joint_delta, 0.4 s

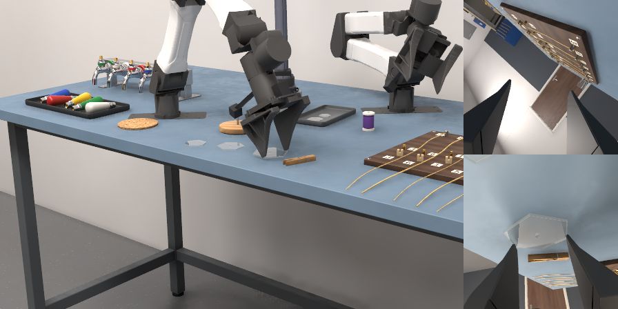R joints 32 29 94 28 84 -10, 448 -44 18, 35 34 -87, -70 72 0, 65. L joints -25 -83 167 26 64 17, 268 304 110, 95 -3 -30, -10 91 -41, 75. Camera 1999 -108 461, -96 -1 -28, -1 100 -3

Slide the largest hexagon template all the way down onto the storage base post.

R516364574562485475496
